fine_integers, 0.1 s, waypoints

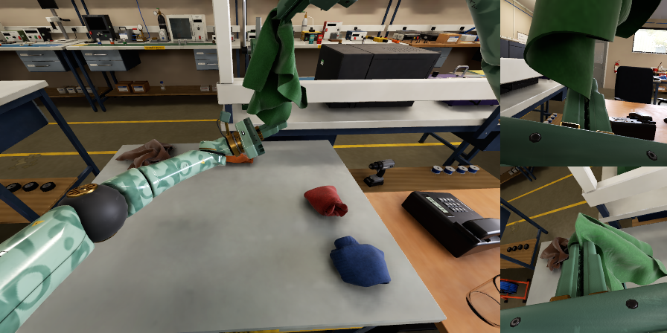R 606 -85 1267, 78 36 -50, 24 -92 -30, 3. L 668 -114 1026, 17 -93 34, -96 -22 -14, 2. Base. Head -3 40. Camera 200 -4 1272, 76 -4 -64, -5 -100 0
60554,-8534,126711,-24335,-1010,-12917,282,66849,-11401,102624,10084,-9760,16226,200,0,0,0,-500,7000

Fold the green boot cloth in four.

60505,-8542,126690,-24476,-1020,-12868,324,66858,-11363,102558,10073,-9769,16234,0,-5,2,5,-500,7006
